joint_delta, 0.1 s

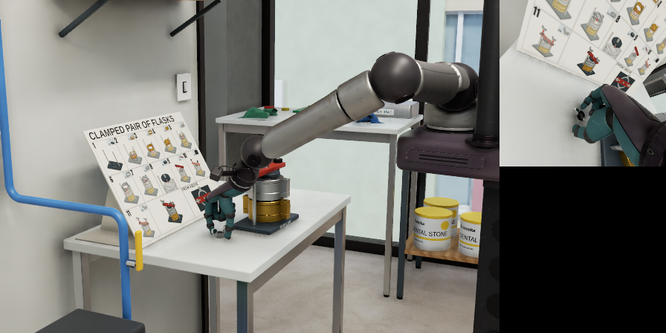R joints -87 83 -59 85 55 27 38, 494 378 16, 0 0 -100, 98 -20 0, 22, tips 14 21 124, 16 73 125, 6 44 74, -10 40 66, -21 39 59. Torso joints 702. Camera -390 1562 482, 55 -81 -20, -83 -56 0

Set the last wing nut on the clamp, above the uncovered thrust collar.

R501504501497500500502501t500500500i500500500m500500500r500500500l500500499
